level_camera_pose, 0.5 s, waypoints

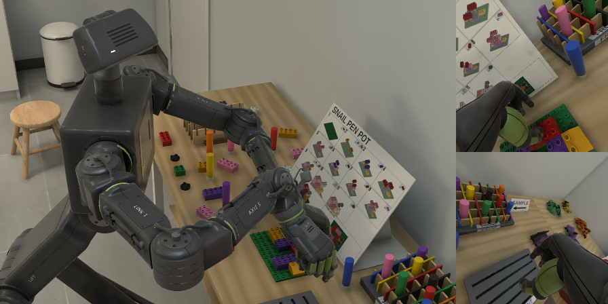R 203 958 1011, 1 100 0, 80 0 -60, 26, tips 15 18 124, 15 75 125, 6 44 74, -10 40 66, -21 39 60. L 240 1104 1260, -1 100 -1, -95 -1 -31, 26, tips 14 -18 123, 15 -75 126, 6 -43 74, -10 -41 65, -21 -40 59. Base. Camera 1143, 1 54 84, 100 -2 0
R551740503501600500580500440026t500500500i500500500m500500500r500500500l500500500 L560776565499600499405499469026t500500500i500500500m500500500r500500500l500500500 B500500500

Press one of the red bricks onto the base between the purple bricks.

R552740503501600500580499440026t500499501m500500499r500501500l500500499 L560773565500600500405500469027t502500501r500500501l500501501
